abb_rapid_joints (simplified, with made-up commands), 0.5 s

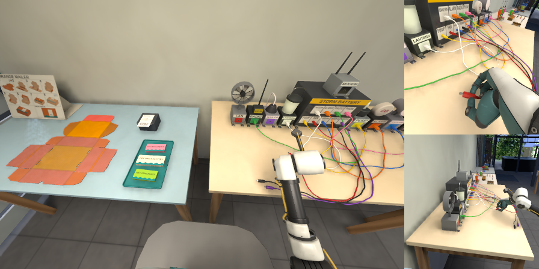R joints 6 19 117 -12 -87 86, 469 -382 45, 45 13 -88, 26 -97 -1, 1, tips 16 35 106, 19 56 107, 7 45 62, -10 43 56, -22 42 51. Torso joints 333. Base. Camera 94 3 583, 67 6 -74, 8 -100 -1
MoveAbsJ [5.9,19.0,116.7,-12.4,-87.4,85.9], v10, fine, tool0;
g_MoveTo 1.1;
Set_thumb [16.1,34.5,106.0];
Set_index [19.3,56.4,107.4];
Set_middle [6.7,44.9,62.2];
Set_ring [-10.1,42.9,55.9];
Set_little [-21.9,41.8,51.1];
Set_torso [332.7];
Set_base [0.0,0.0,0.0];

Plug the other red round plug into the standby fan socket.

MoveAbsJ [13.4,16.6,106.6,-24.1,-96.0,99.7], v100, fine, tool0;
g_MoveTo 0.0;
Set_thumb [17.1,42.6,102.0];
Set_index [20.4,48.0,103.2];
Set_middle [6.8,44.9,62.2];
Set_ring [-10.3,43.1,55.9];
Set_little [-21.5,41.8,51.0];
